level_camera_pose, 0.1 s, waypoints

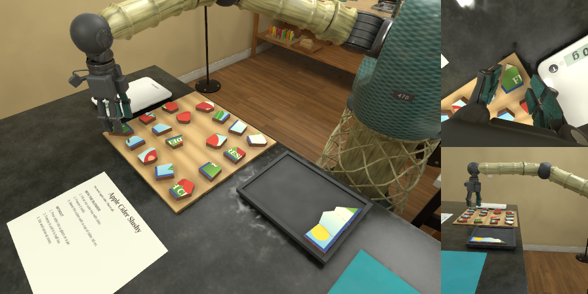R -283 455 606, -1 100 -1, 11 1 99, 57. Camera 505, 0 68 73, 100 0 0
R429614401499600499511501599057

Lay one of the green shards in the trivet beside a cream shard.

R429615401500600500512500599057
